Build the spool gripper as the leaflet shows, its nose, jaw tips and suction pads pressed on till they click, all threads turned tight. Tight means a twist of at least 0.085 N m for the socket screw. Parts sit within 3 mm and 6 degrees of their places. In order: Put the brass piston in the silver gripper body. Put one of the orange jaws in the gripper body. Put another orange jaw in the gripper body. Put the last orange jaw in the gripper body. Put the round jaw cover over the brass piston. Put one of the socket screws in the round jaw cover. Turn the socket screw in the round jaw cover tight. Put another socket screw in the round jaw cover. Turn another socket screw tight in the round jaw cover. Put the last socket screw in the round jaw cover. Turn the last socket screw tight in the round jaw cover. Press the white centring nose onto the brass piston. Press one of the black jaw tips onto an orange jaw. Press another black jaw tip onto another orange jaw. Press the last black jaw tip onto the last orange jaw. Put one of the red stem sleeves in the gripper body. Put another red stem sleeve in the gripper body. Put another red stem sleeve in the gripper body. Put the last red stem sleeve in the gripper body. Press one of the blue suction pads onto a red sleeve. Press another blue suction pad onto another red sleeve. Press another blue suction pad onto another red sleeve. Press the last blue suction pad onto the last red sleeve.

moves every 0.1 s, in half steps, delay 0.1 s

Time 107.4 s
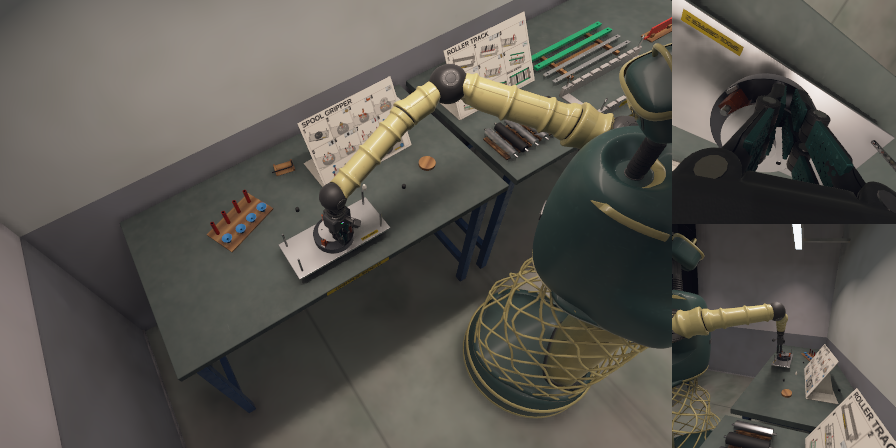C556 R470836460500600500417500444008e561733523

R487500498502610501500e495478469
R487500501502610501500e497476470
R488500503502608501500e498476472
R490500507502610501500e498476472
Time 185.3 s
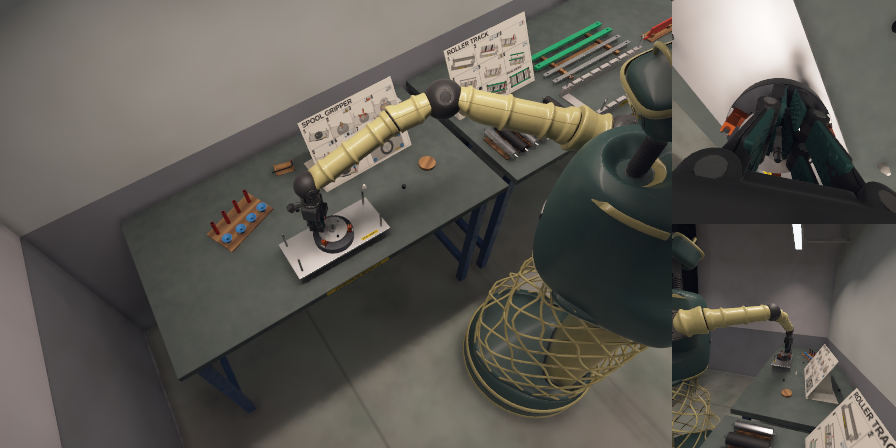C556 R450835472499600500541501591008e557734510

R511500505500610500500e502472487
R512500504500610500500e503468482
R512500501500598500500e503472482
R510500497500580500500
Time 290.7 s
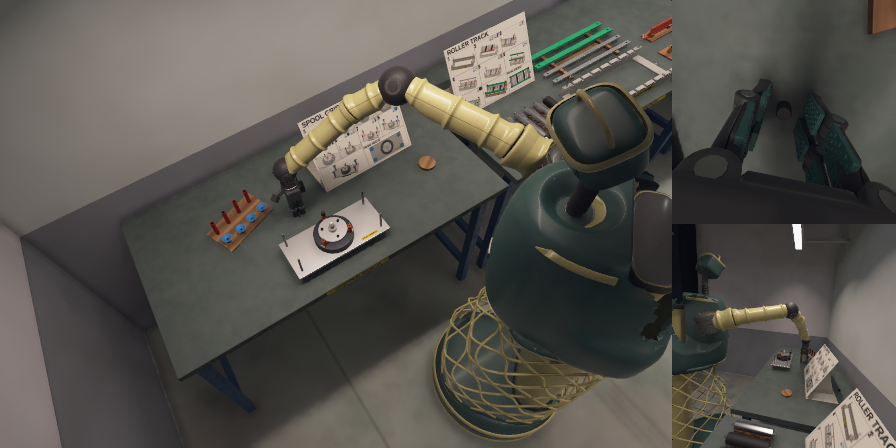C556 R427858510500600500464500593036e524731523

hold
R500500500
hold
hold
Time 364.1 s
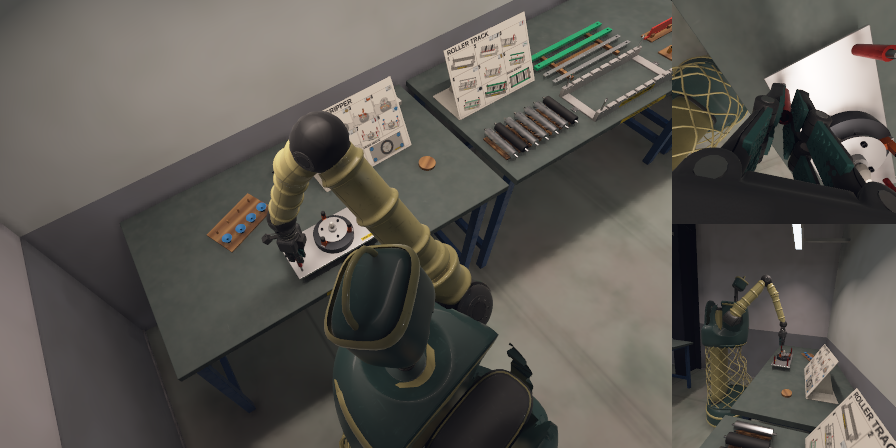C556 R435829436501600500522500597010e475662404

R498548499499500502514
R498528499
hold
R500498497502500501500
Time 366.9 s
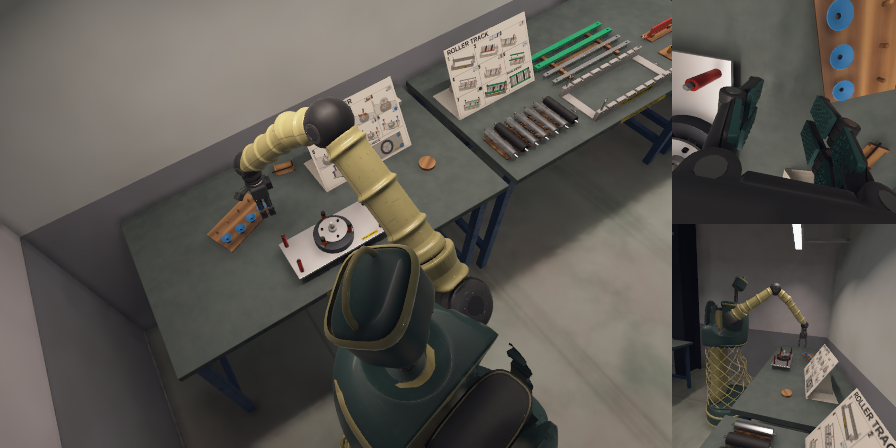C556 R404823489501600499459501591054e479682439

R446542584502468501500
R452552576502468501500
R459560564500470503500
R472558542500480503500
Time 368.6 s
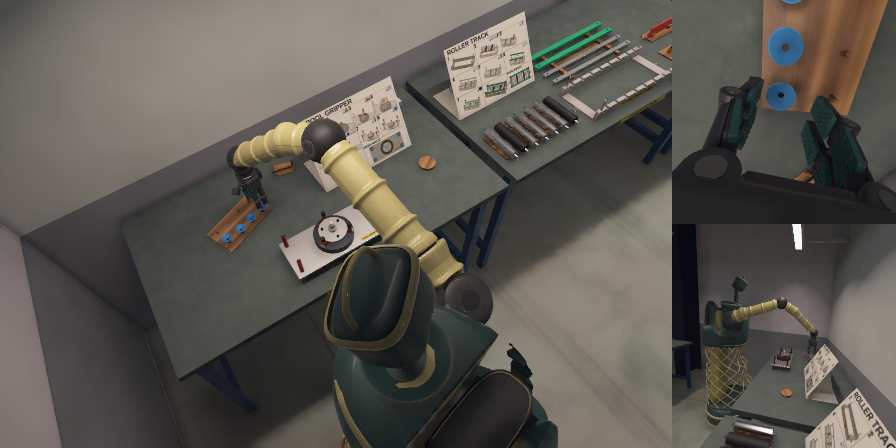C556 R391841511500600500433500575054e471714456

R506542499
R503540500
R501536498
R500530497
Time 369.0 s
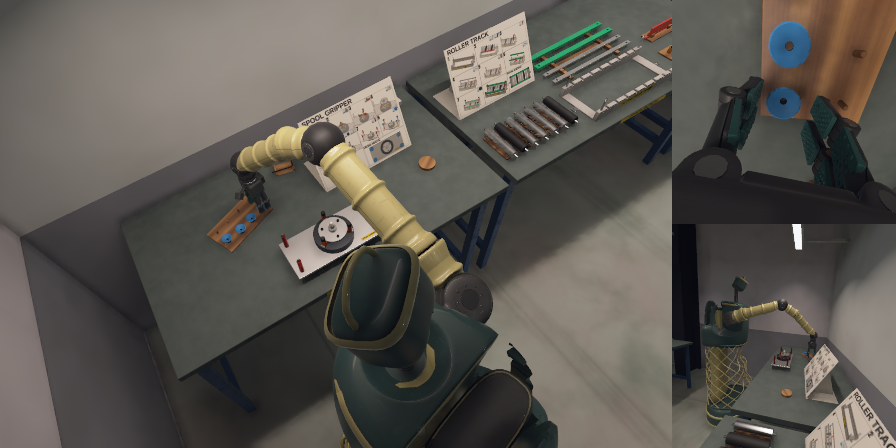C556 R392849511500600500433500575054e470718457

R498518499
hold
hold
R501498498500500500460
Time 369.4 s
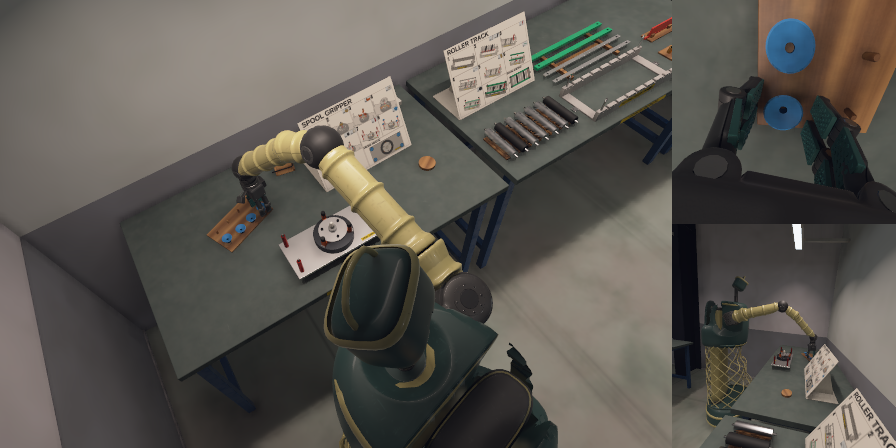C556 R391853511500600500433500575054e469721457

R500498500500500500460
R500500500500500500460
R500500500500500500490
R501500498500500500490
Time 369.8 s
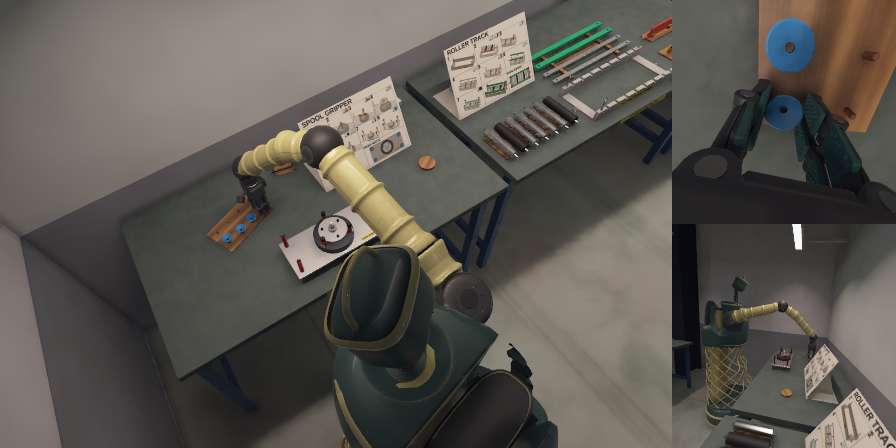C556 R392853511500600500433500575036e470721457

R501500498500500500490
hold
R500500500
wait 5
R500500500
hold
hold
R500488500
R506474499
R530458497
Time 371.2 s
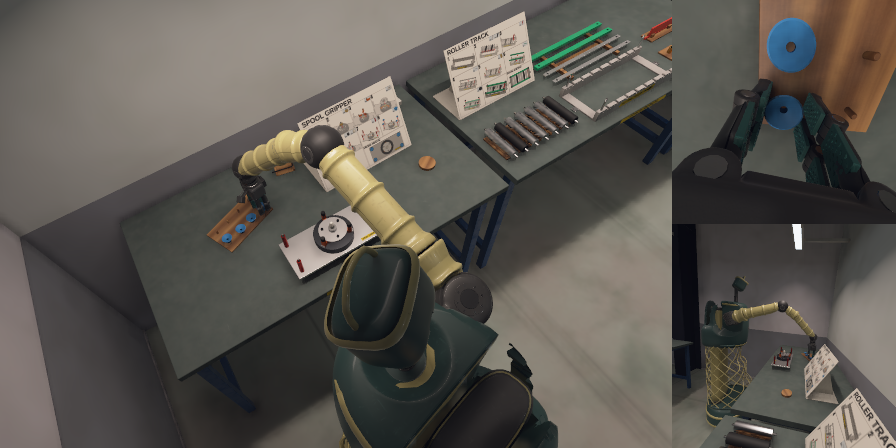C556 R392852511500600500433500575036e470719457

R559448491
R583446488
R597450486
R604456486
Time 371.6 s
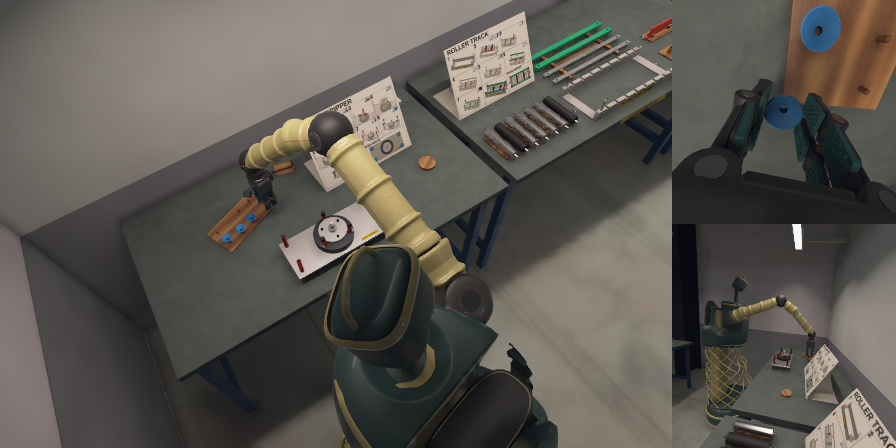C556 R403843510499600501433499575036e478707457

R605462485
R608464484
R608464484500502497500
R609466485
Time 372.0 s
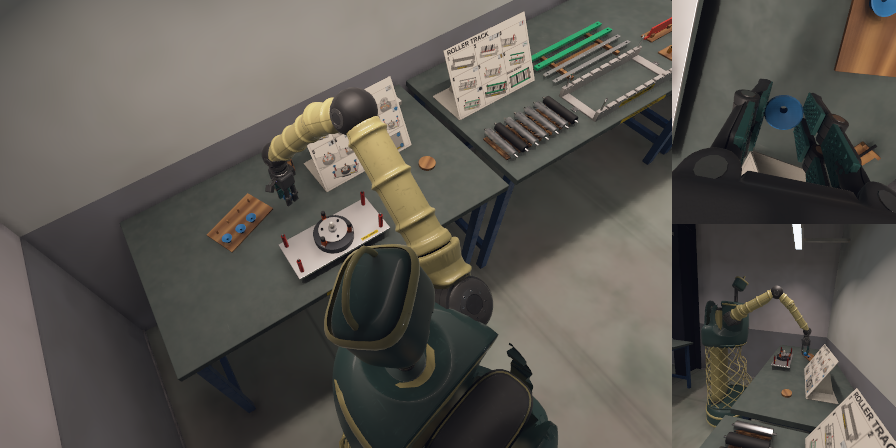C556 R425834506499600500433499574036e494691457

R607468486
R608468487
R608468484
R606470483
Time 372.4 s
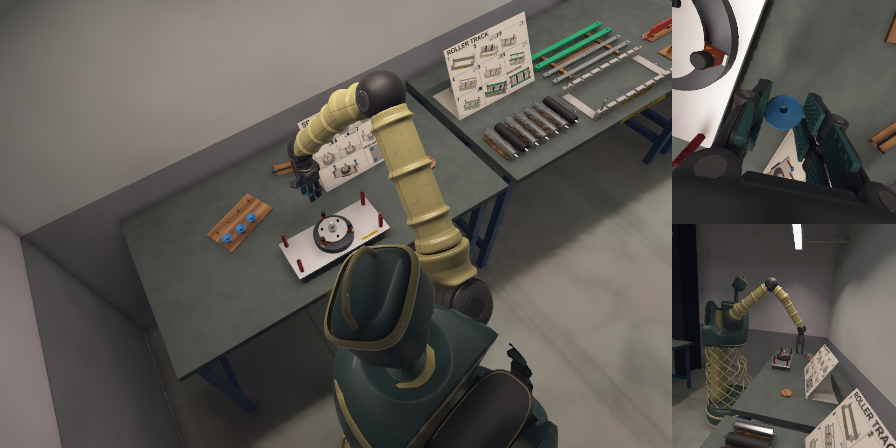C556 R451826503499600501434499575036e515675454

R605470485
R605470485498502499500
R601472487
R581480490
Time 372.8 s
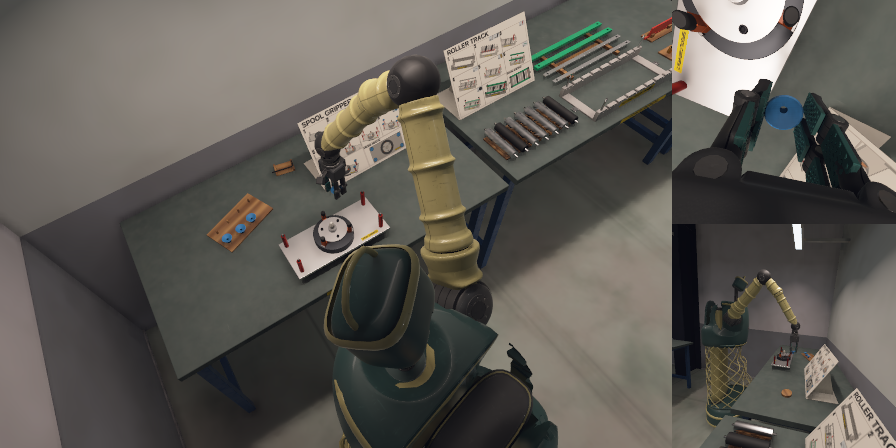C556 R474820499499600500434499575036e533667450

R555486493
R527492497
R508498499
hold
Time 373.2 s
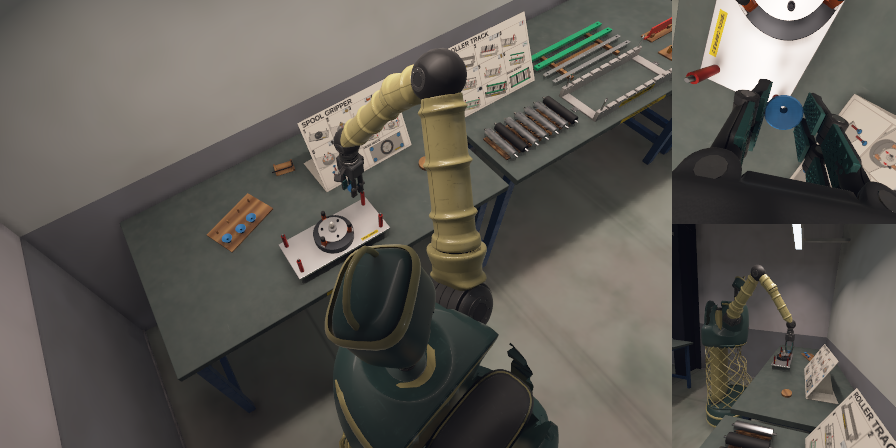C556 R484818498499600500434500575036e539665448

R500500500
hold
R498498499
hold
R497496498
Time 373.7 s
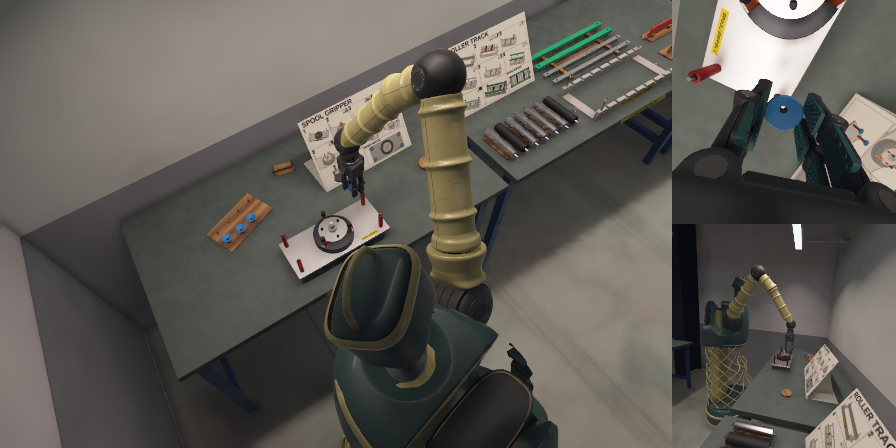C556 R484818498500600500434500575036e539665448

hold
hold
R500500500
hold
R506500505
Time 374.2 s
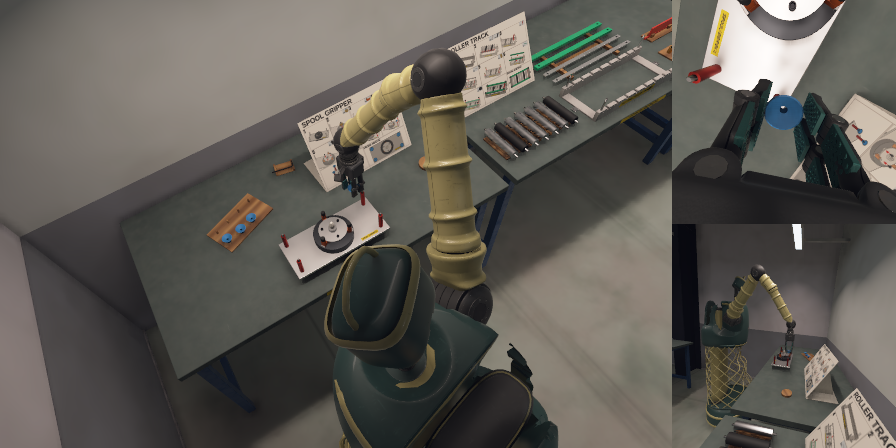C556 R484817498500600500434500575036e539664448

R516502512
R527506517
R532512521
R526518519
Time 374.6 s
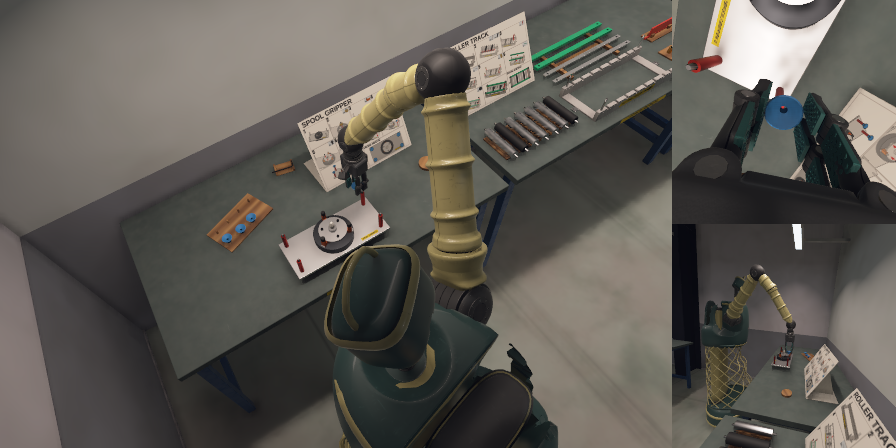C556 R489819502500600500434500575036e543666450

R515526511
R506528505
R502524501
R500520500
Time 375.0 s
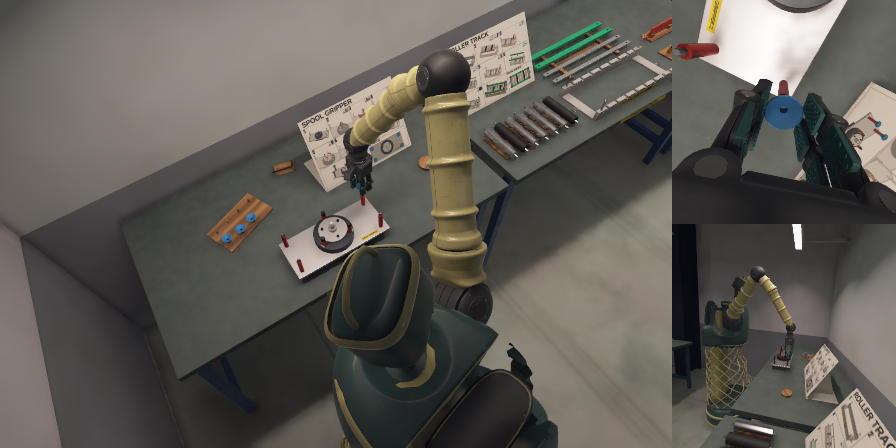C556 R491825503500600500434500575036e542669453

R500518500
R498518499
R498520499
R498520499
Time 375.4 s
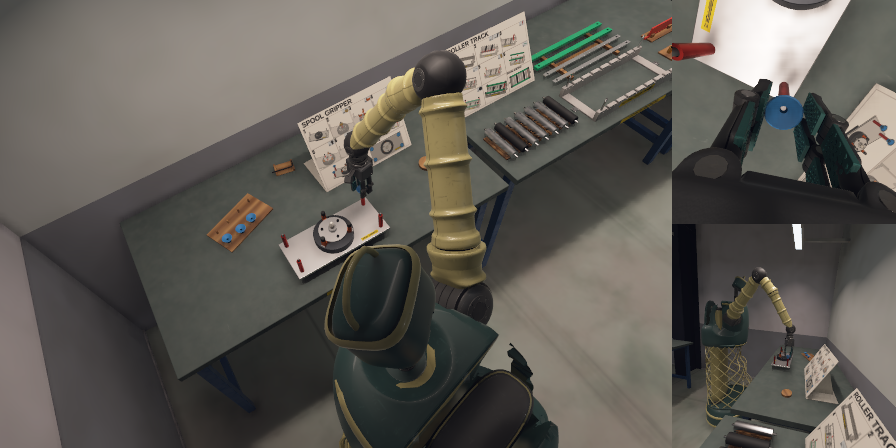C556 R491827503500600500434500576036e540671454

hold
hold
R500508500
R500498500
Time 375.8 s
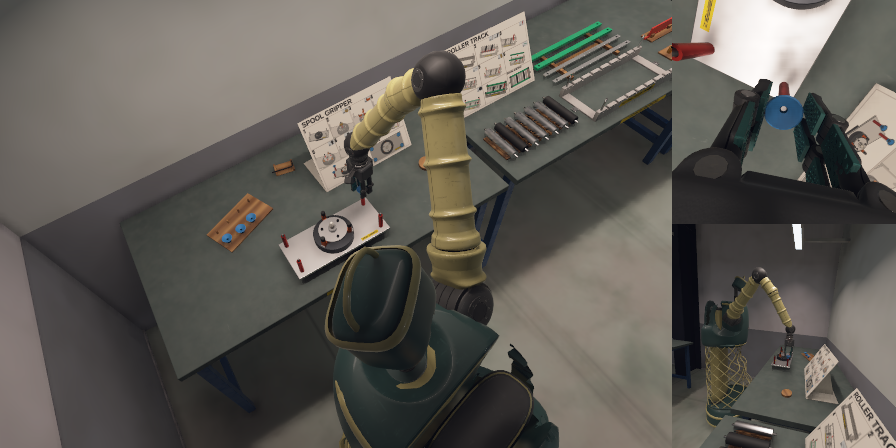C556 R491827503500600500434500575036e540670454

R498496499
R498494499
hold
R500494500
R500496500500500500515
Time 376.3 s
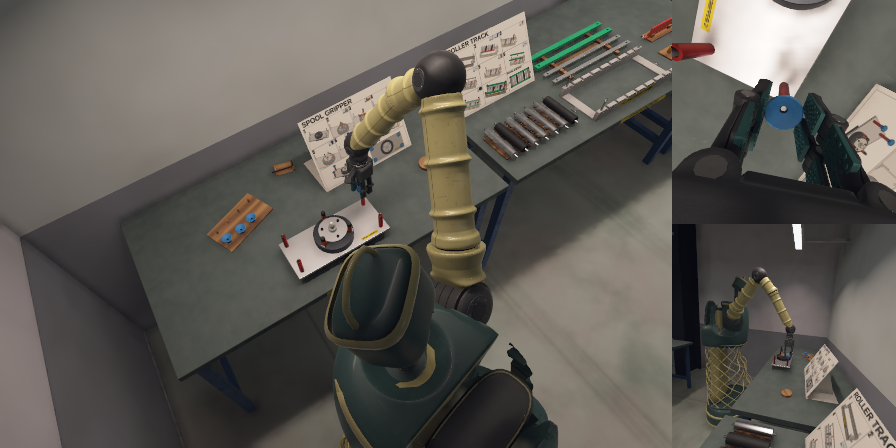C556 R491827503500600500434500575036e541670454

hold
R500498500
hold
hold
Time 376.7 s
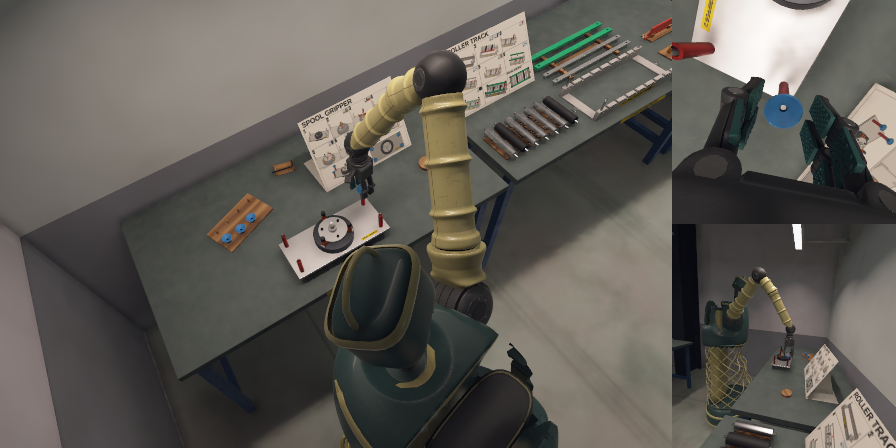C556 R491827503500600500434500575051e541670454

R498500499
hold
R498500499
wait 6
R501500498
hold
hold
hold
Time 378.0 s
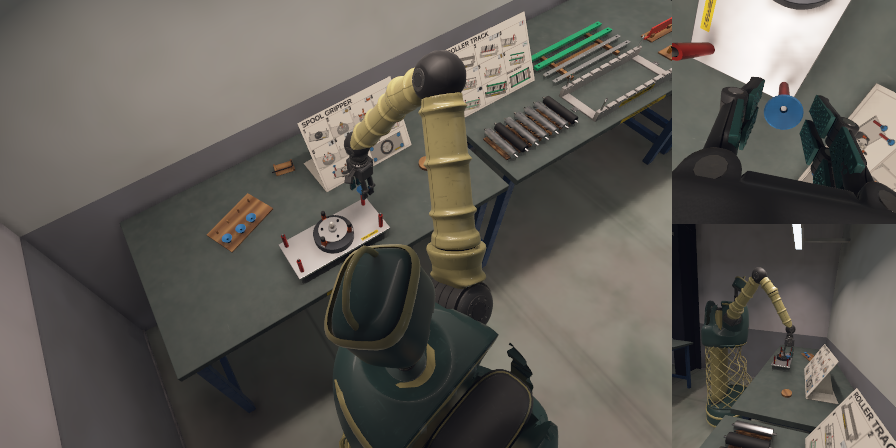C556 R491827503500600500434500575051e541670454

R498486499
R494472498500500500503
R472462497
R444460496
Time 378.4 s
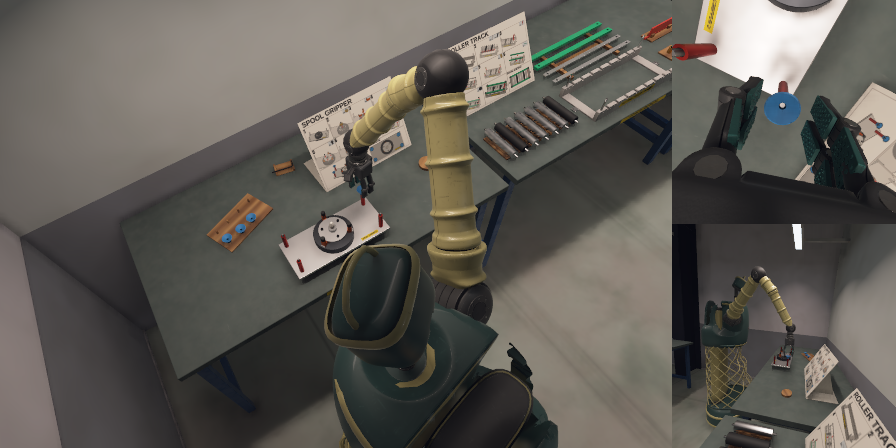C556 R489822503499600500434500575054e541668452

R416476496
R400494494500498500500
R396506496
R399512496
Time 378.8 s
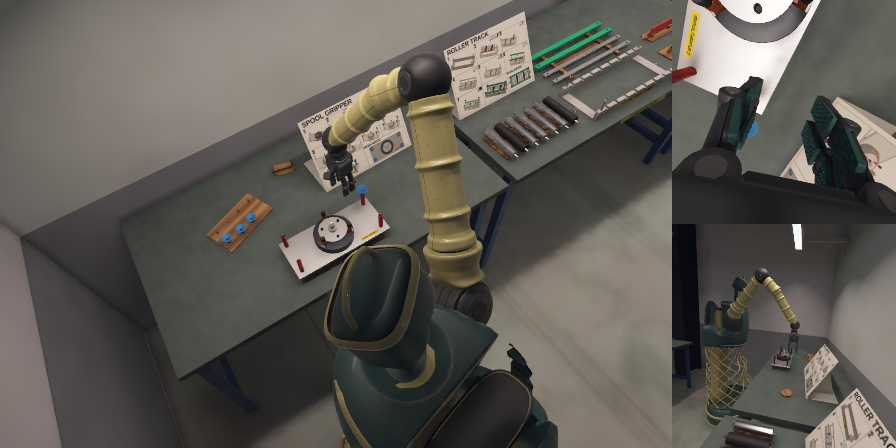C556 R469820502500600500434500575054e528670452

R398516495500500500500
R396518494500498500500
R396520494
R398522495e423534501
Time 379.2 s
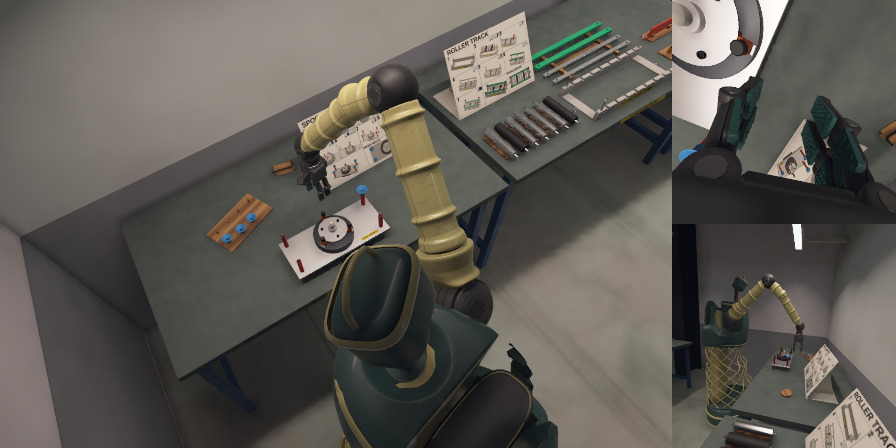C556 R447824502501600500433501574054e511676453

R399522496e424538499
R399524496e428540500
R399524496500498503500e430544498
R402526496e431546497
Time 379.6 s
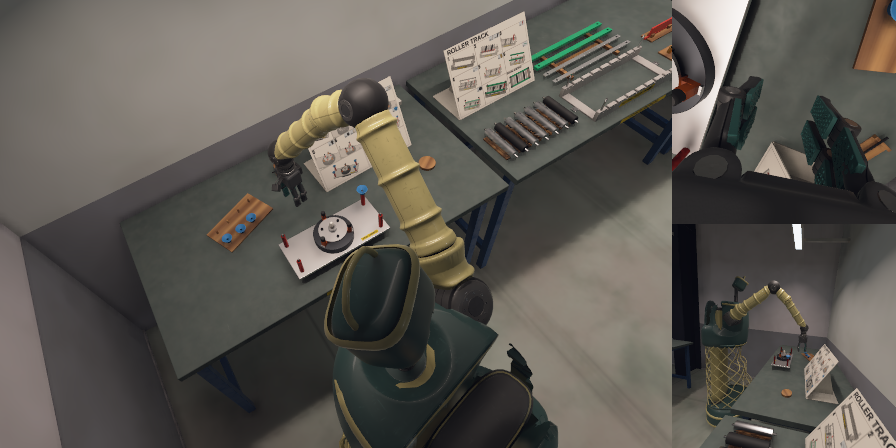C556 R425829501501600500433501574054e495685453

R400526494e432550498
R399526496
R399528496502498501500
R402528496
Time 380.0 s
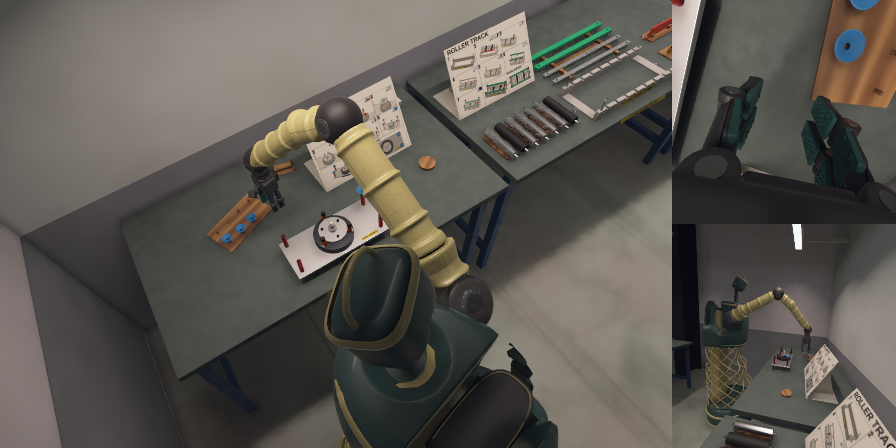C556 R406834500500600500432501574054e483694452

R406528496
R412526495
R431522497
R452514498
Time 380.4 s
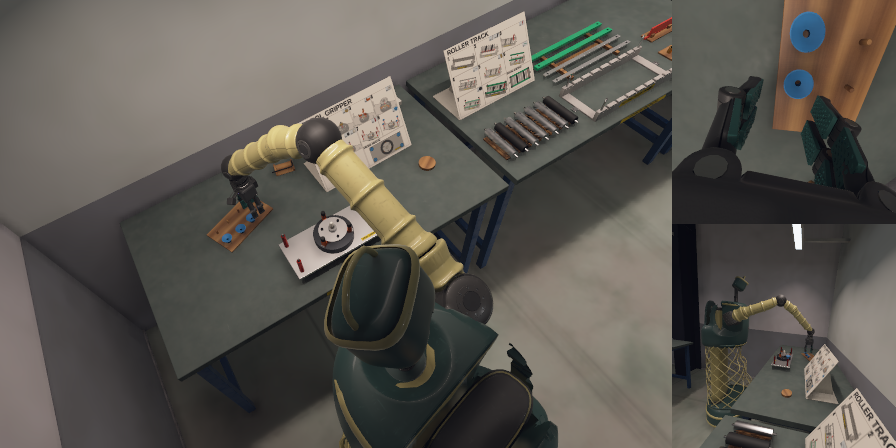C556 R385841499501600500432501573054e467710450

R477506498
hold
hold
hold
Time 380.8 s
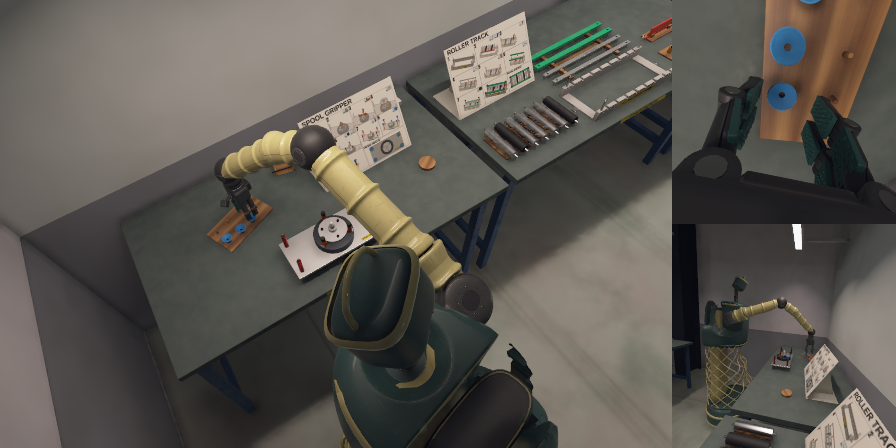C556 R382841499500600500432500573054e465712449

hold
R499500502
R500500503
hold
hold
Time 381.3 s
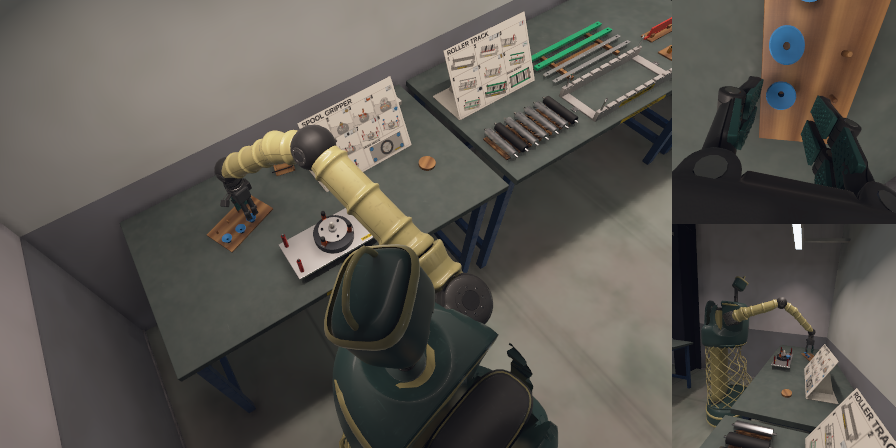C556 R382842500500600500432500573054e465712450

hold
R502512497
R504528498
R504540498
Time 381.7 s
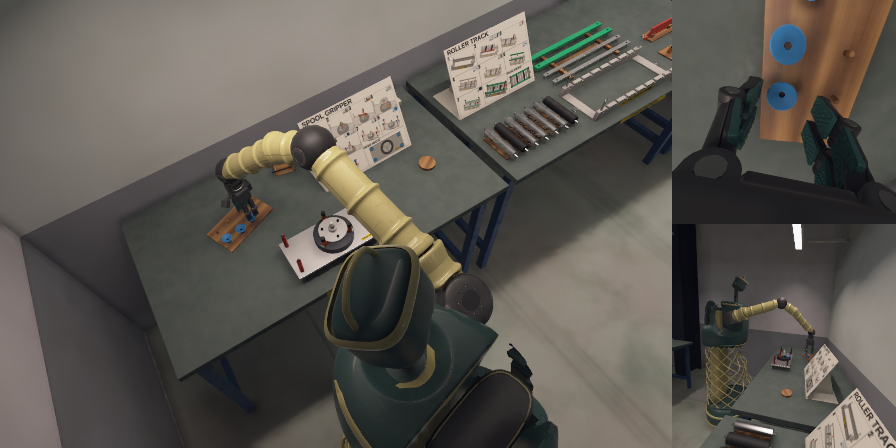C556 R382844499500600500432500573054e465714450

R501542498
R501536498
R501528498
R500516500
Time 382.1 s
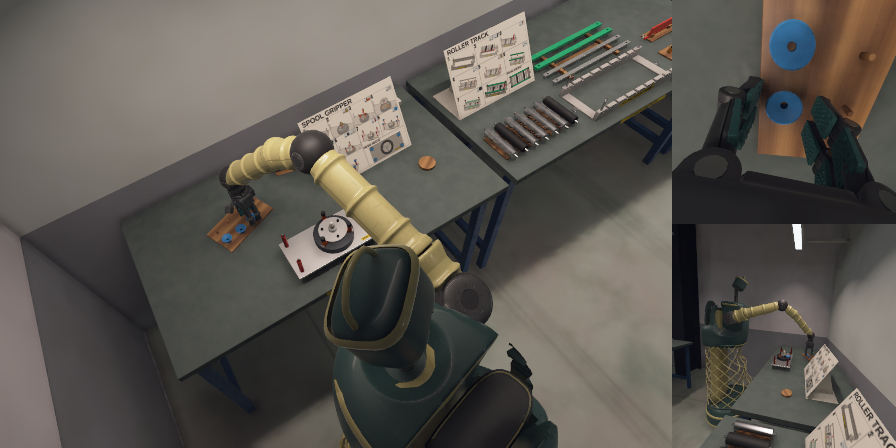C556 R383853499500600500432500573054e463719451

hold
hold
R501498498500498500460
R500500500500498500460
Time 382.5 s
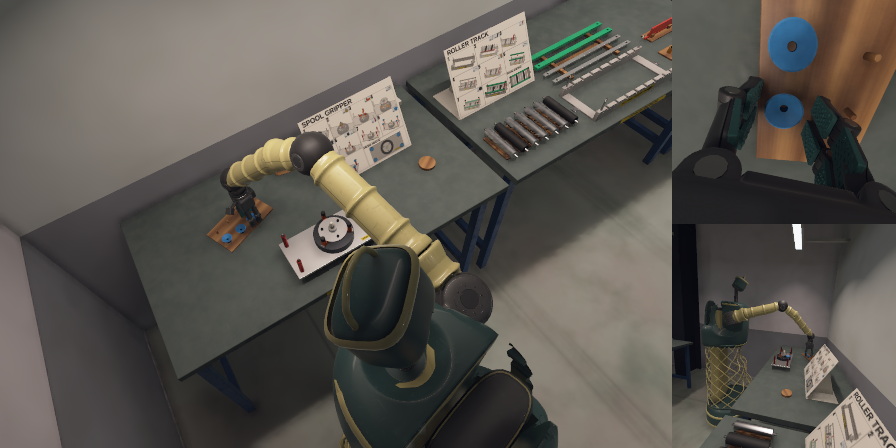C556 R383853499500600500432500573053e463719451

R500500500500500500460
R500500500500500500463
hold
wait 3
R501488498
